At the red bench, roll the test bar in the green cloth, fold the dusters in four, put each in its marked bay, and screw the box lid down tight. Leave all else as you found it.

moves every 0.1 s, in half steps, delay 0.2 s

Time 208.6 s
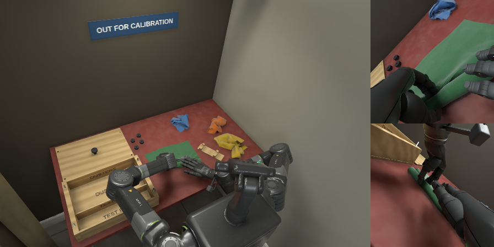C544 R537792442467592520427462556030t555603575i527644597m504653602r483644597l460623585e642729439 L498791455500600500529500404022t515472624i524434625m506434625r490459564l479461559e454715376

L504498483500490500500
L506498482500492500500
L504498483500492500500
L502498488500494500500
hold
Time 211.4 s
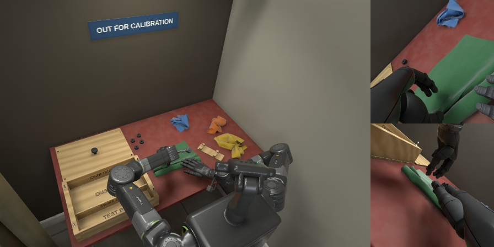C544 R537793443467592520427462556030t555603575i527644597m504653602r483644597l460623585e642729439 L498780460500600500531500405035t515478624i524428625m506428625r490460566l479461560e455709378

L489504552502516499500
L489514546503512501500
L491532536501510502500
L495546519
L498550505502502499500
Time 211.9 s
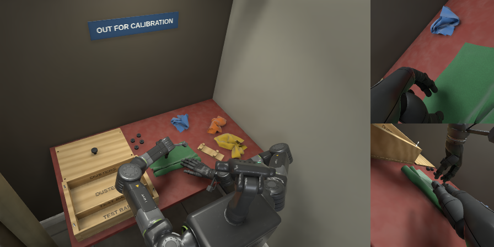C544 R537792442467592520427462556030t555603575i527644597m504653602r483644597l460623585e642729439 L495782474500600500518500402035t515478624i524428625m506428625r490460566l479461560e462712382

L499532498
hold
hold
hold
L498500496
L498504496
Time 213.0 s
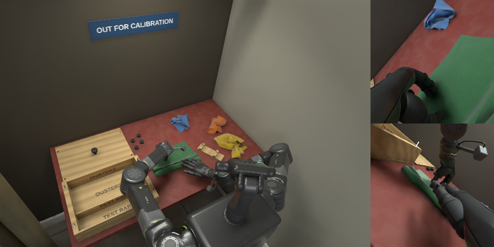C544 R537792442467592520427462556030t555603575i527644597m504653602r483644597l460623585e642729439 L495792476500600500516500401035t515478624i524428625m506428625r490460566l479461560e466719384

L495500504
L492500508
L491500510
L494500511i500499500
L493500509
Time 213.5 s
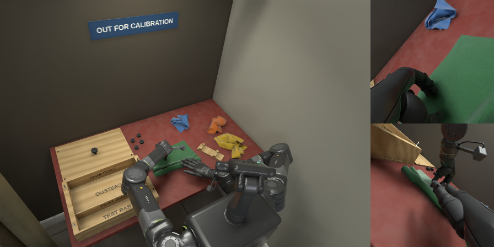C544 R537792442467592520427462556030t555603575i527644597m504653602r483644597l460623585e642729439 L494792478500600500516500401036t515479624i524428625m506428625r490460566l479461560e466720384

L493500509
L491500510
L493500509
L493500509
L492500508
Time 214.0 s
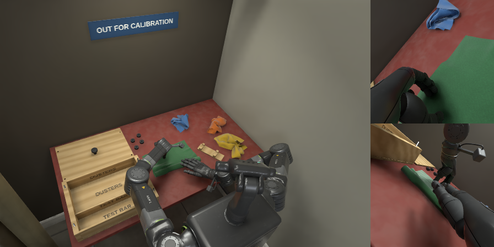C544 R537792442467592520427462556030t555603575i527644597m504653602r483644597l460623585e642729439 L492792481500600500516500401036t515479624i524428625m506428625r490460566l479461560e469721385

hold
Li500498501
Lm501499501
hold
hold
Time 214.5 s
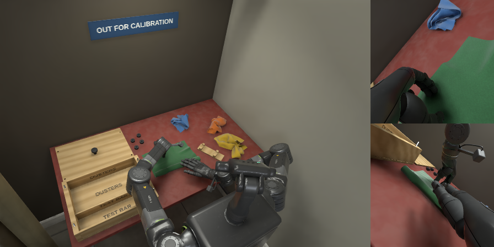C544 R537792442467592520427462556030t555603575i527644597m504653602r483644597l460623585e642729439 L492792482500600500516500401036t515479624i524428626m507428625r490460566l479461560e471722386

Lm500499500
L499492498
L497464497m499499500
L493438494
L479428487498502501500i500501500
L468434481i500501499m500501500
L458442477496504500500
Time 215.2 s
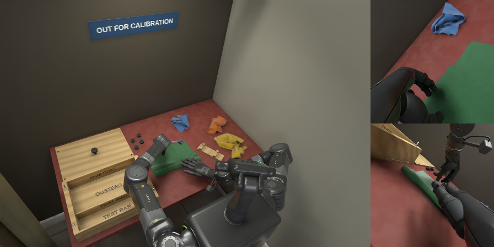C544 R537792443467592520427462556030t555603575i527644597m504653602r483644597l460623585e642729439 L491784482500600500516500401037t515479624i524426626m506427626r490460566l479461560e468718386

R497500497 L452446473495504498500e462464477
R487508501 L449448472495504498500
R479514502 L449448472496504500500
R475518502 L450450473496504500500
R475516502 L450448473496504500500
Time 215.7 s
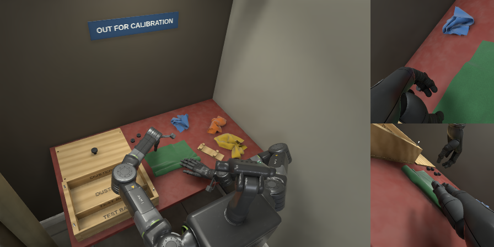C544 R535794443467592520427462556030t555603575i527644597m504653602r483644597l460623585e641729439 L479770476500600496513497401036t515479624i524428625m506428625r490460566l479461560e458709380

R475516502 L452450473495504498500
R478514500 L452448473495504498500
R487508501 L449448472496504500500
L455454476497504499500
L473472483
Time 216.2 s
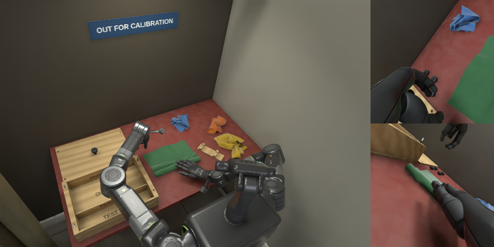C544 R529798444467592520427462556030t555603575i527644597m504653602r483644597l460623585e634733441 L466757470500600493509493401036t515479624i524427625m506428625r490460566l479461560e450704373

R501498497
hold
hold
hold
hold
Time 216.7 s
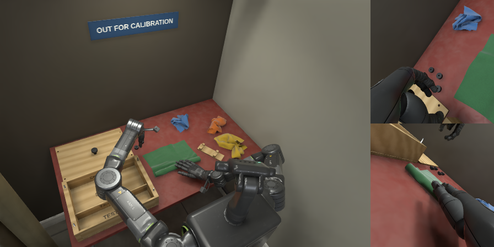C544 R529799444467592520427462556030t555603575i527644597m504653602r483644597l460623585e634734441 L461753467501600492508492401036t515479624i524427625m506428625r490460566l479461560e447702370

hold
R499502498e495500504
R499506498e494502502 Le503494503
R499508498e496504502
R501508497e497504499
R501510497
R499506498 L499496498
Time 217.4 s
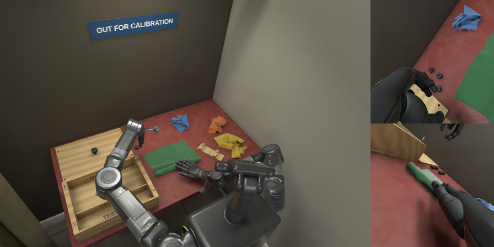C544 R529800444467592520427462556030t555603575i527644597m504653602r483644597l460623585e633734441 L461753467501600492508492401036t515479624i524427625m506428625r490460566l479461560e447701370

R499506498
R499508498
R499508498
R501508497
R501496497
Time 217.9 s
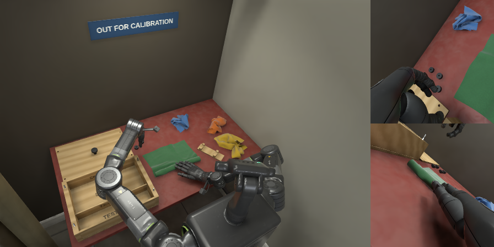C544 R529802444467592520427461556030t555603575i527644597m504654602r483645597l460623584e633735441 L461753467501600492508491401036t515479624i524427625m506428625r490460566l479461560e447701370

Rl501498503
R499496498
R499500498500500500500l500499501
hold
hold
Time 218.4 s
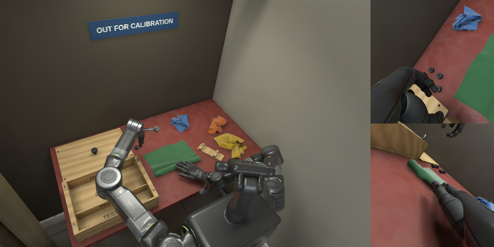C544 R529802444467592520427461556030t555603575i527644597m504654601r483645597l460623585e633735441 L461753467501600491508491401036t515479624i524427625m506428625r490460566l479461560e447701370

hold
hold
R501500497
R498502501
R494502507
R492502512
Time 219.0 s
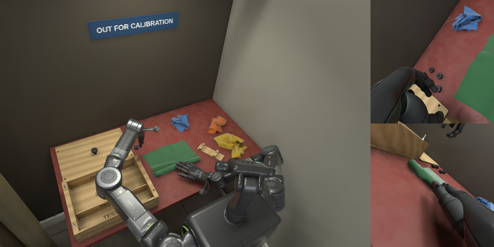C544 R529802444467592520427461556030t555603575i527644597m504654601r483645597l460623584e633736441 L461753467501600492508491401036t515479624i524427625m506428625r490460566l479461560e447701370

R491502515l500498502
R489502515l501497504
R489502515l501496505
R491502515l501495507
R491504515l501494507
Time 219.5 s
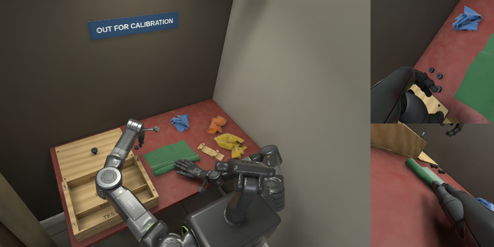C544 R527803448466592521427461556030t555603575i527644596m504654602r483645597l460624584e632736441 L461753467501600492508491401036t515479624i524427625m506428625r490460566l479461560e447701370

R491504515l501493507
R490504513l500497503
R490504513l500499501
R491504515
R491502515l500500499
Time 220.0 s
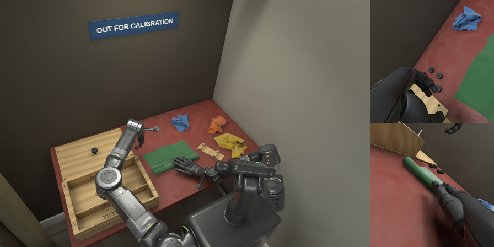C544 R525803452467592521427461556030t555603575i527644596m504654602r483645597l460622586e630736442 L461753467501600492508491401036t515479624i524427625m506428625r490460566l479461560e447701370

R491502515
R491502515
R491500515
R489500515
R489502515
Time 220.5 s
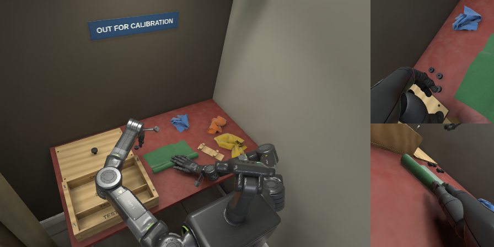C544 R522804456467592520427461556030t555603575i527644596m504654602r483645597l460622585e627735443 L461753467501600491508491401036t515479624i524427625m506428625r490460566l479461560e447701370

R491502515
R491500515
R491500515
R491502515
R489502515
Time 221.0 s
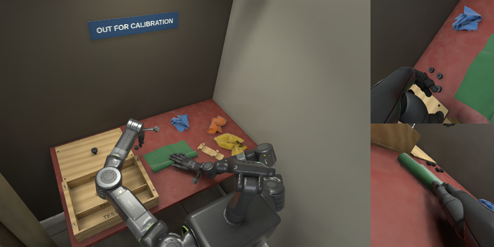C544 R520805461467592520427461556030t555603575i527644596m504654602r483645597l460622585e625736444 L461753467501600492508491401036t515479624i524427625m506428625r490460566l479461560e447701370

R489500515
R492500512
hold
hold
hold
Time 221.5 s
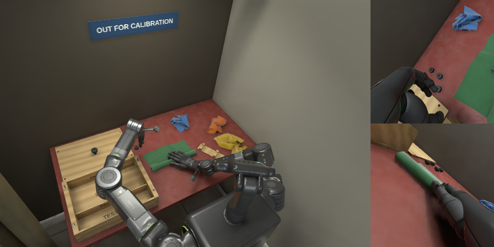C544 R517805465467592520427461556030t556604575i527644596m504654602r483645597l460622585e623736444 L461753467501600492508491401036t515479624i524427625m506428625r490460566l479461560e447701370

hold
R502480495
R505464491
R503460481
R503470471
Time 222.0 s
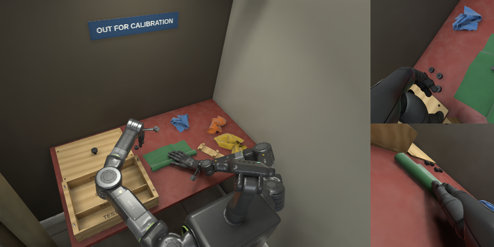C544 R518803465467592520427461556030t556603575i527644597m504654602r483645597l460622585e623735444 L461753467501600491508491401036t515479624i524427625m506428625r490460566l479461560e447701370

R502482462
R502494473
hold
hold
hold
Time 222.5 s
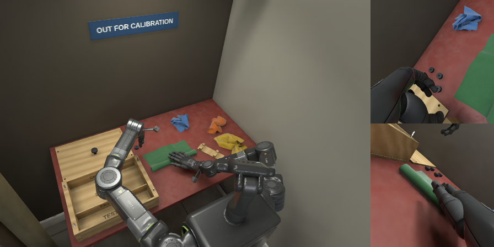C544 R518798458467592520427461556030t556603575i527644597m504654602r483645597l460622585e625733444 L461753467501600492508492401036t515479624i524427625m506428625r490460566l479461560e447701370

R501498471
R502500447
R503500455
hold
hold
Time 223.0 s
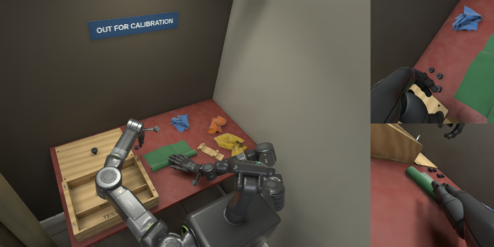C544 R519799452467592520427461556030t556603575i527644597m504654602r483645597l460622585e625735444 L461753467501600491508491401036t515479624i524427625m506428625r490460566l479461560e447701370

R499498498
hold
R499500498
R501504497
R501508497
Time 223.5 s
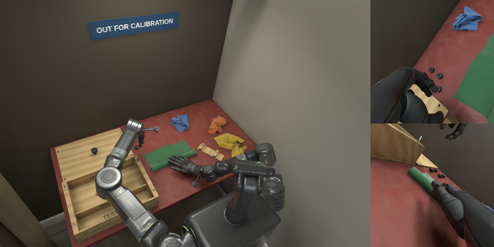C544 R519799451467592520427461556030t556603575i527644597m504654602r483645597l460622585e625735444 L461753467501600491508491401036t515479624i524427625m506428625r490460566l479461560e447701370

R499510498
R499510498
R499508498
R499508498
R501508497
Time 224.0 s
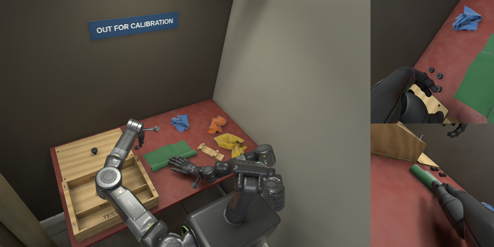C544 R519801451467592520427461556030t556603575i527644597m504654602r483645597l460622585e625737443 L461753467501600492508491401036t515479624i524427625m506428625r490460566l479461560e447701370

R501506497
hold
R499498498l500500501
hold
hold
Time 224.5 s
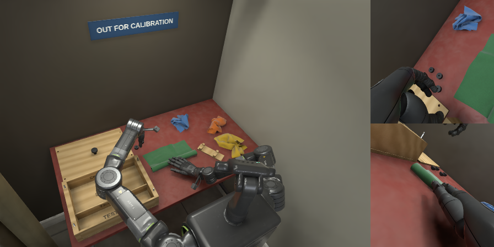C544 R519803451466592520427461556031t556603575i527644597m504654601r483645596l460623584e625738443 L461753467501600492508492401036t515479624i524427625m506428625r490460566l479461560e447701370

hold
R501498497
hold
hold
R499500498
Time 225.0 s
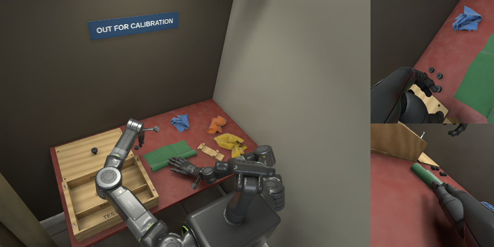C544 R519803451467592520427461556031t556603575i527644597m504654601r483645597l460623585e625738443 L461753467501600491508491401036t515479624i524427625m506428625r490460566l479461560e447701370

hold
R496502506
R492504512
R491504515
R491502515
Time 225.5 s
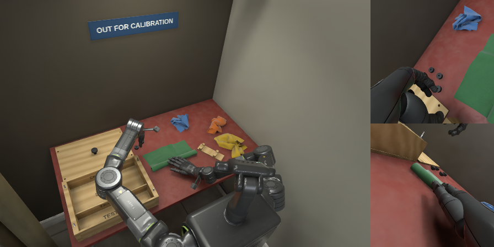C544 R518803452466592521427461556031t556603575i527644596m504654601r483645597l460624584e625738443 L461753467501600492508492401036t515479624i524427625m506428625r490460566l479461560e447701370

R492502516
R491502515
R491502515
R491504515
R491504515
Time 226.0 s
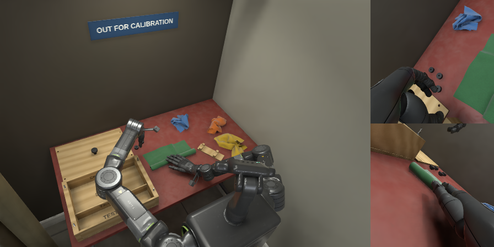C544 R516803457466592521427461556031t556603575i527645595m504654602r483645597l460624584e622738443 L461753467501600492508491401036t515479624i524427625m506428625r490460566l479461560e447701370

R491502515
R492502516
R490502517
R490502517
R492502516
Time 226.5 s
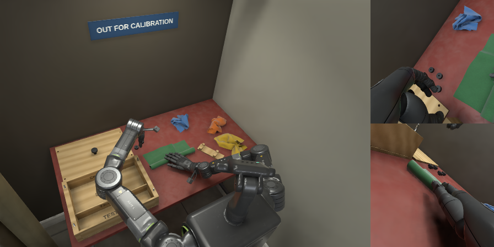C544 R513804461466592520427461556031t556603575i527645595m504654602r483645597l460624584e620738444 L461753467501600492508492401036t515479624i524427625m506428625r490460566l479461560e447701370

R492502516
R492502516
R492502516
R491502515
R491502515
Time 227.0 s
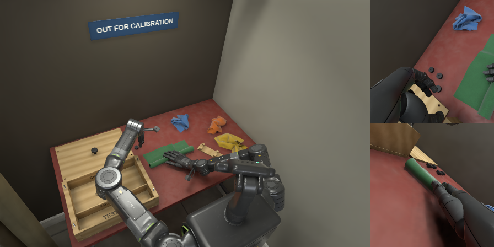C544 R511805465467592521427461556031t556603575i527645596m504654602r483645597l460624584e617738444 L461753467501600492508492401036t515479624i524427625m506428625r490460566l479461560e447701370

R492502516
R492502516
R492502516
R492502516
R493502514
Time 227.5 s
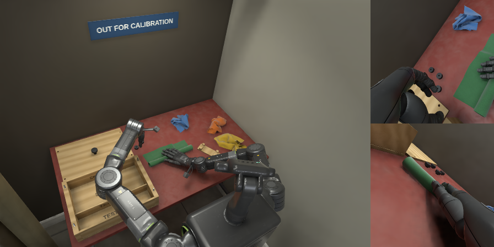C544 R508805470467592520427461556031t556603575i527645596m504654602r483645597l460623585e615738445 L461753467501600492508491401036t515479624i524427625m506428625r490460566l479461560e447701370

R495502509
hold
hold
hold
hold
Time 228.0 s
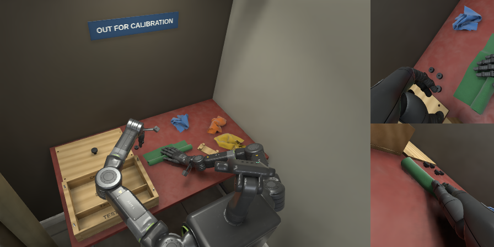C544 R507805472466592520427461556030t556604574i527644596m504654602r483645597l460623585e613738445 L461753467501600492508492401036t515479624i524427625m506428625r490460566l479461560e447701370

hold
R503482497
R506468493
R509462485
R513470475499500498500
R516480471
